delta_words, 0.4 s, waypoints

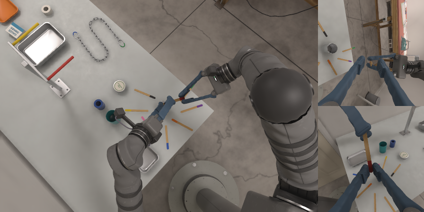R 93 813 212, -75 58 -32, -42 -3 91, 8. L 23 753 174, 45 57 69, 59 -77 24, 32. Camera 1881, 0 98 22, 100 0 0

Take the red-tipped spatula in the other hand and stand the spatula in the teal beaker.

R right 0 close 8 L right 1 down 1 away 1 tipaway 0 close 32
